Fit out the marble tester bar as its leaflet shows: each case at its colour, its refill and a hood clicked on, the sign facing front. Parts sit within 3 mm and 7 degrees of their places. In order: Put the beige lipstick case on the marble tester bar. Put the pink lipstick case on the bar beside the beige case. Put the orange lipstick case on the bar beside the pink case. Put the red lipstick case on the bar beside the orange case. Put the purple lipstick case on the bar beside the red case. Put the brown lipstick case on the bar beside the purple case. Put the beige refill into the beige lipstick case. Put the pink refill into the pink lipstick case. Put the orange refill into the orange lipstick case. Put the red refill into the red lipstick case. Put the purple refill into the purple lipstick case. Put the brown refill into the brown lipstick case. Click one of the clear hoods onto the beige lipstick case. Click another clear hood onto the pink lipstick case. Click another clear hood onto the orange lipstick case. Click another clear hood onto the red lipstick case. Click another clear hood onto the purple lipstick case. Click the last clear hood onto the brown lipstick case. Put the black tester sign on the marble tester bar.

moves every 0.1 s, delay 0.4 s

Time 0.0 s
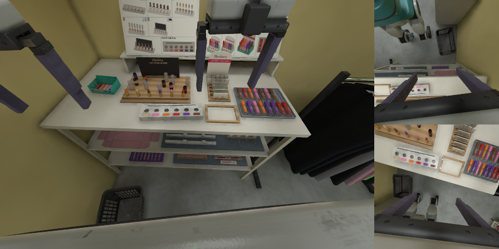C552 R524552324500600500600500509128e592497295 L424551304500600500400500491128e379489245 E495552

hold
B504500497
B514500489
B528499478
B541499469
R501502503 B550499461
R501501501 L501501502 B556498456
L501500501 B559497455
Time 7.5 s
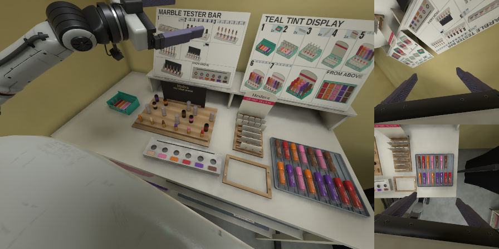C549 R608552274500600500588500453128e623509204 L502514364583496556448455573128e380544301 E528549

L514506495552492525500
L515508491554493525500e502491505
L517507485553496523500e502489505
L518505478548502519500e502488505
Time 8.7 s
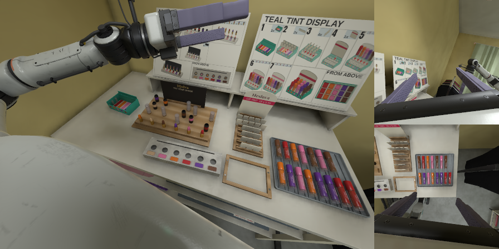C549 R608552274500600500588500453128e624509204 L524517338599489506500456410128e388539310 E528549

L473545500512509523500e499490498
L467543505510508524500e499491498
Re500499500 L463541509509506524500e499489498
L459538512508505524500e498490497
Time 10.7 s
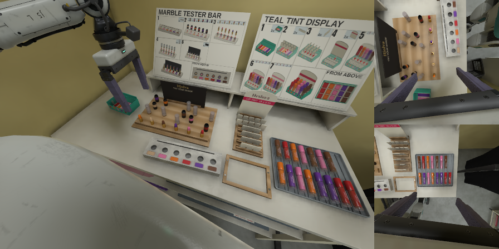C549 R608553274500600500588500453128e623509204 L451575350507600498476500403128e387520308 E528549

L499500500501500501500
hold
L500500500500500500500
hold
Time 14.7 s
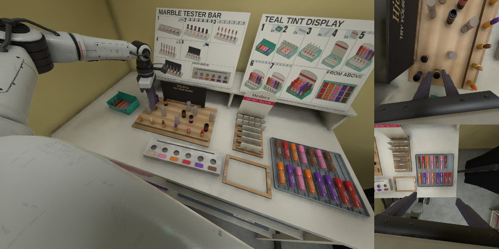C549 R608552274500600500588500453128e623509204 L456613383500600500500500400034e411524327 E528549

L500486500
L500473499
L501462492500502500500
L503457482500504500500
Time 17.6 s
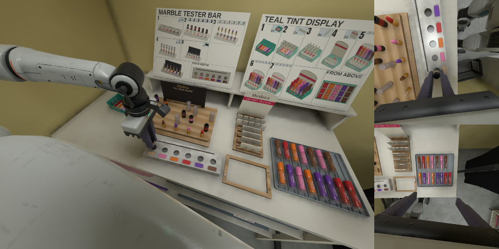C549 R608553274500600500588500453128e623509204 L465606319500600500475500403021e392524314 E528549

L500506500
L500506500
L500505500
L500505500
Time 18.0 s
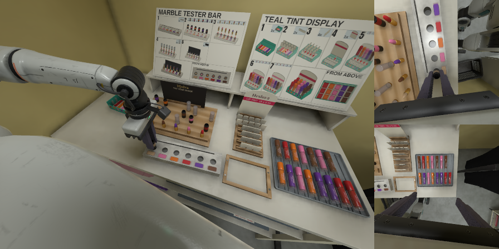C549 R608553274500600500588500453128e623509204 L465608319500600500475500403021e392525314 E528549

L500505500
L500503500
hold
L500500500
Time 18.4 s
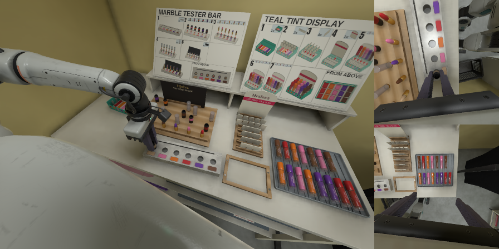C549 R608553274500600500588500453128e623509204 L465610319500600500475500403021e392526314 E528549

hold
L500500500500501499513
hold
L500500500500500500500
hold
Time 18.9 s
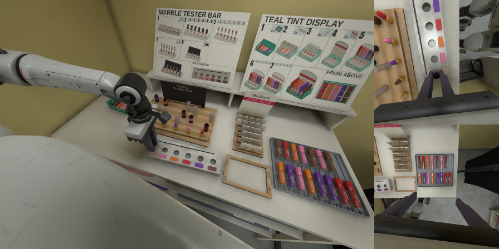C549 R608553274500600500588500453128e623509204 L465612319500600500475500403021e393526315 E528549

hold
hold
L500499500
L500489500
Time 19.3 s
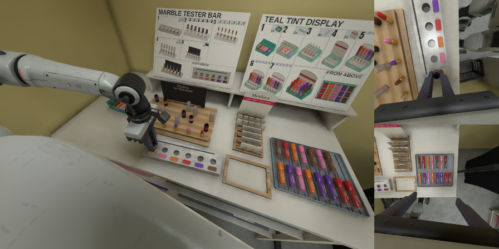C549 R608553274500600500588500453128e623509204 L465612319500600500474500403029e392526314 E528549

L501477501
L507469507
L515467516e515482509
L524476525e525479516
L530489531e533483520
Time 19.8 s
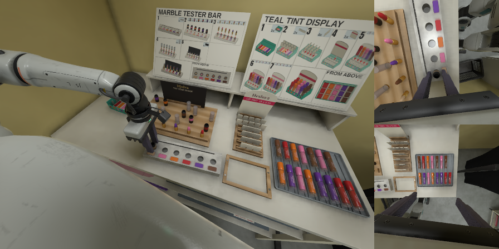C549 R608553274500600500588500453128e623509204 L465610319500600500474500403034e392526314 E528549

L533497533e535488520
L533500534e536491518
L533501535
L533501535
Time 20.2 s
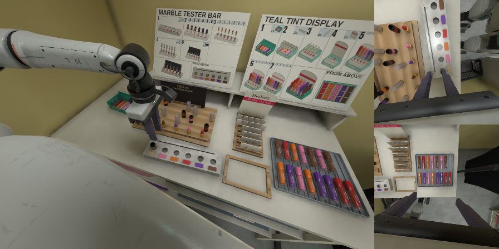C549 R608553274500600500588500453128e623509204 L471597326500600500474500403034e397519317 E528549

L533502535
L532502534
L528503529
L522504523
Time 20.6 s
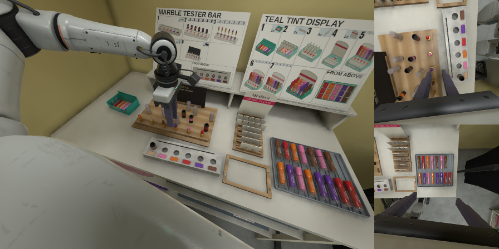C549 R608552274500600500588500453128e623509204 L486596341500600499474499403034e414515326 E528549

L512507514
L503510505
L499508501
hold
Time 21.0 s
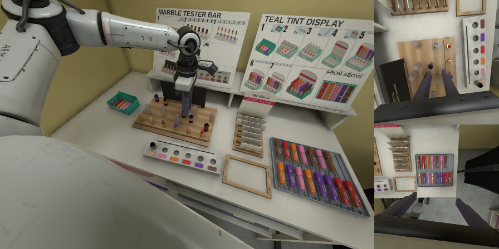C549 R608552274500600500588500453128e623509204 L500597355500600499474499403034e431516331 E528549

hold
hold
hold
L500507500
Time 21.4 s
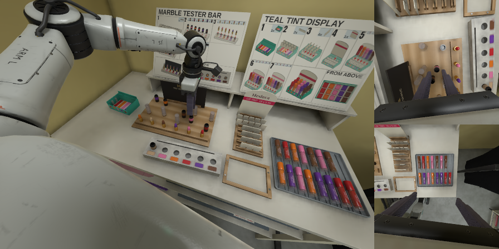C549 R608552274500600500588500453128e623509204 L504600359500600500474500403034e435518332 E528549

L501515499
L500522499e505506502
L500525500
L500520500
L500514499
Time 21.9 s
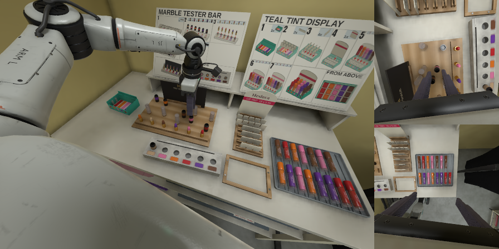C549 R608552274500600500588500453128e623509204 L503601359500600500474500403034e435519332 E528549

hold
L500501500
hold
L500500500500500500479
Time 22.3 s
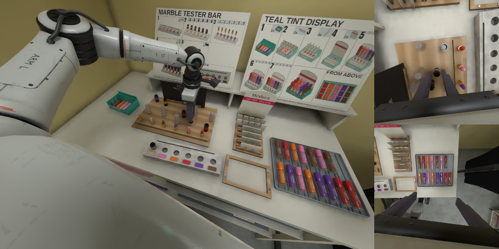C549 R608553274500600500588500453128e623509204 L503611359500600500474500403034e436522333 E528549

hold
hold
hold
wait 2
L500493500
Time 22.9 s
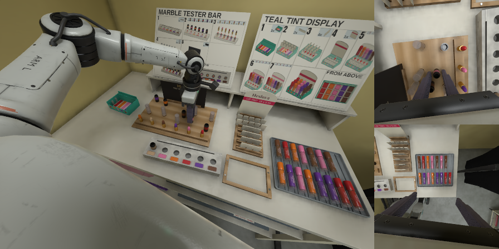C549 R608553274500600500588500453128e623509204 L504613359500600500474500403034e436523333 E528549

L500482500500500500492
L498470496
L493461488
L485465478
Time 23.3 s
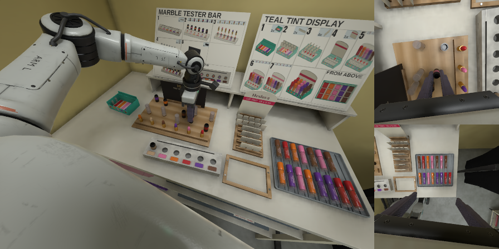C549 R608553274500600500588500453128e623509204 L503612359500600500474500403021e436522333 E528549

L478480467
L474492460e469491490
L473498458
L473500457
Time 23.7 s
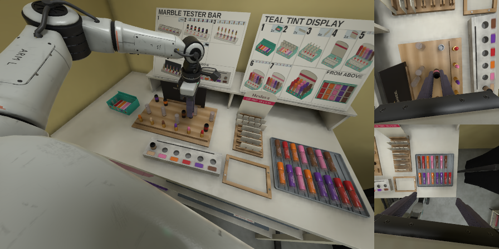C549 R608553274500600500588500453128e623509204 L502600356500600500474500403020e432517332 E528549

L472501457
L473503458
L474508459e475504488
L480515468
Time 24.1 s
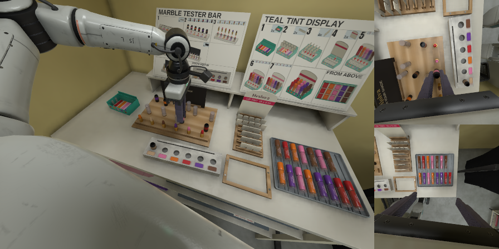C549 R608553274500600500588500453128e623509204 L492595340501600501474501403020e418513327 E528549

L489522482
L495523492
L498516497
L500507500
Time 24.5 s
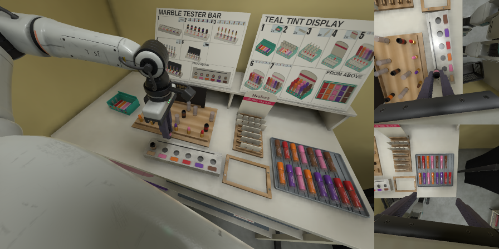C549 R608553274500600500588500453128e623509204 L478597320501600501474501403020e404516321 E528549

hold
L500501500
hold
hold
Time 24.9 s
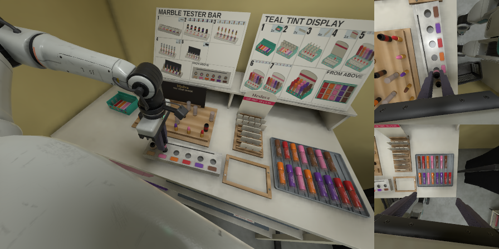C549 R608553274500600500588500453128e623509204 L476605316500600500474500403020e404519321 E528549

hold
hold
L500502500
L499504500
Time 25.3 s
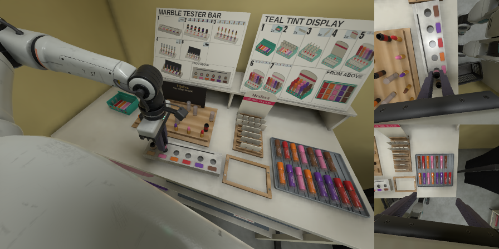C549 R608553274500600500588500453128e623509204 L476605316500600500474500403020e404519322 E528549

L499505500
L500505500
L501505500
L500505500
L500506500
L500506500
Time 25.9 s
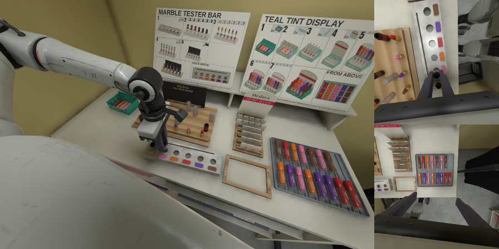C549 R608553274500600500588500453128e623509204 L476607316500600500474500403020e404520322 E528549

L500505500
L500505500
hold
hold
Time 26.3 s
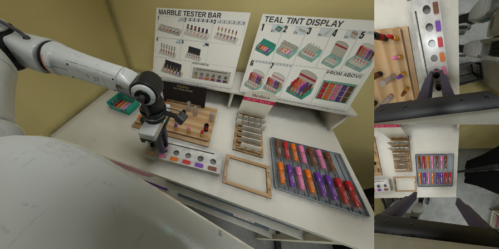C549 R608553274500600500588500453128e623509204 L476609316500600500474500403020e404521322 E528549

L500501500500500500514
hold
hold
hold
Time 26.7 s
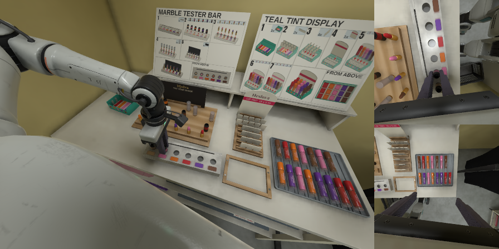C549 R608553274500600500588500453128e623509204 L476611316500600500474500403020e405521323 E528549

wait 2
L500498500
L500489500
L500478502
L499470510500507500500e493487493
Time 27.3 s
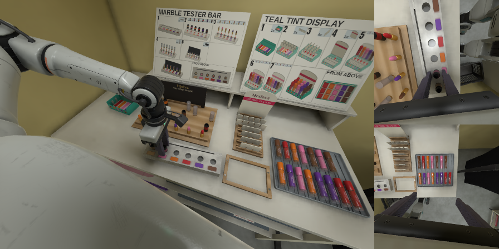C549 R608553274500600500588500453128e623509204 L476611316500600500474500403034e405521323 E528549

L498467520500514500500
L497475532500517500500
L496488541500518501500
L496497546500518501500
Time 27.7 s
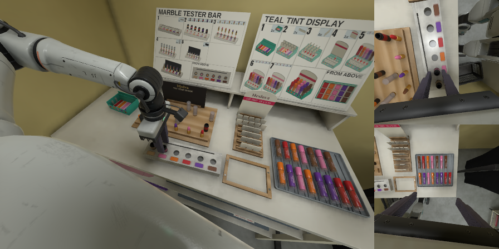C549 R608553274500600500588500453128e623509204 L476605317500600500473500404034e404520322 E528549

L496500547500518500500
L495501546501518500500
L495502546501518500500
L496502547501517500500e514499508
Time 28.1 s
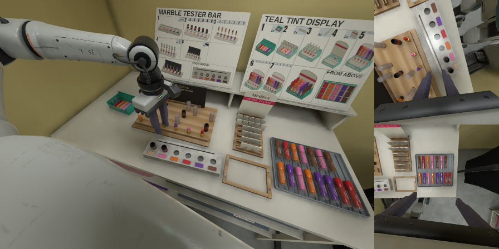C549 R608552274500600500588500453128e623509204 L475596332500600500449500414034e401517320 E528549

L496501548501517500500e516496508
L496501547501518500500e517500509
L495501546501518500500
L496501547501518500500
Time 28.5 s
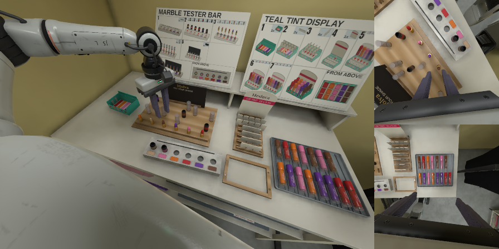C549 R608552274500600500588500453128e623509204 L473596353500600499427499431034e404519322 E528549

L496502546502518500500
L496503540502515500500
L497504531501512500500
L499508518501507501500
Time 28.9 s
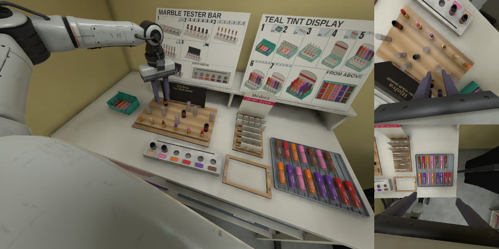C549 R608553274500600500588500453128e623509204 L471596374500600499411500454034e412519326 E528549

L500510506
L500507501
hold
hold
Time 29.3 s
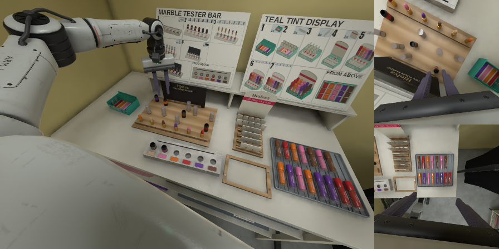C549 R608553274500600500588500453128e623509204 L469598390501600499404500473034e423522331 E528549

hold
hold
L501507500
L501515500
R500500500 L501522501
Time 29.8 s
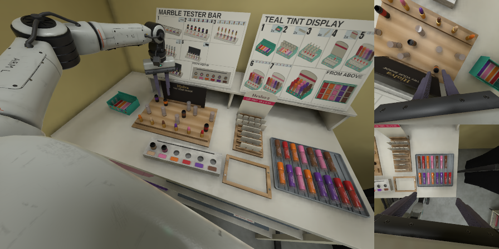C549 R608553274500600500588500453128e623509204 L469600390500600500404500474034e424523331 E528549

L500525500
L500521500
L500513500
L500506500
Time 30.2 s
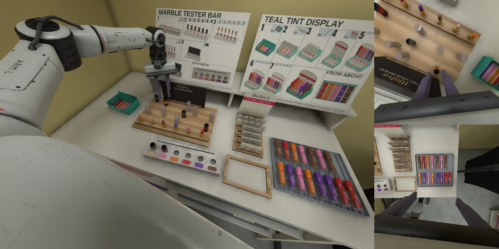C549 R608553274500600500588500453128e623509204 L469605390500600500404500474034e425525331 E528549

L500502500
hold
L500500500500500500479
hold
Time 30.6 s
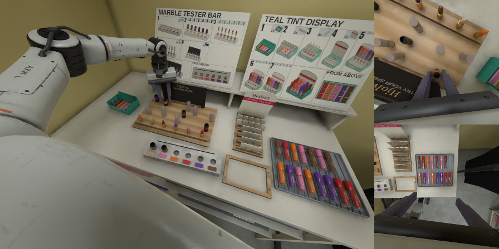C549 R608553274500600500588500453128e623509204 L469613390500600500404500474034e426529332 E528549

hold
hold
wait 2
L500498500
L500487500500500500492
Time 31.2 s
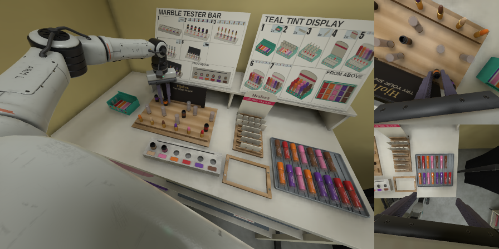C549 R608553274500600500588500453128e623509204 L469613391500600500404500474021e426529332 E528549

L500475499500499500500
L501464494500493500500e494480496
L503459487500487500500
L507467473500485500500
L509481460499485500500
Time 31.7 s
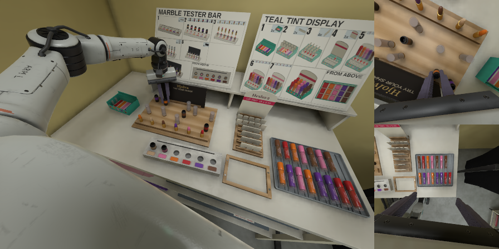C549 R608553274500600500588500453128e623509204 L469611390500600500404500474020e425528332 E528549

L511492454499484500500
L512498452499484500500
L512501451499484500500
L511501451498484499500e489495494
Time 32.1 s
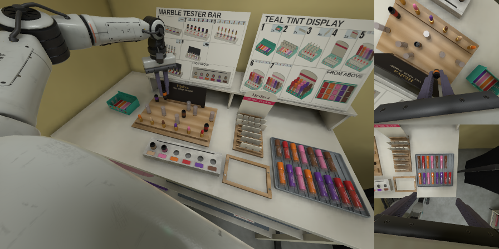C549 R608552274500600500588500453128e623509204 L472594382500600501410500456020e417518328 E528549

L511500451498485499500
L512501451499485500500
L513501451499484500500
L513500452499484500500
